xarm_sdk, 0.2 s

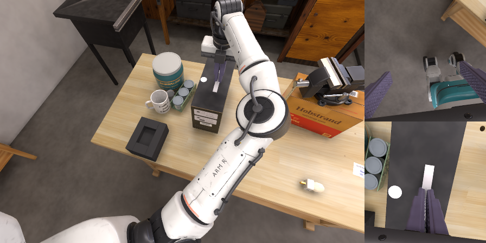R 432 -601 211, 0 0 -100, -70 -72 0, 3. L 324 158 388, 0 0 -100, 0 -100 0, 128. Camera 62 -317 748, 44 -13 -89, -44 -89 -9
right.set_servo_cartesian([432.0, -601.1, 210.7, -179.9, -0.1, -44.3])
right.set_gripper_position(22)
left.set_servo_cartesian([324.4, 158.3, 388.1, 179.9, 0.0, 0.1])
left.set_gripper_position(850)

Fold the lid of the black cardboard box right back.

right.set_servo_cartesian([430.8, -602.4, 212.7, -176.4, 0.1, -44.3])
right.set_gripper_position(0)
left.set_servo_cartesian([324.3, 158.2, 388.1, 179.9, 0.0, 0.1])
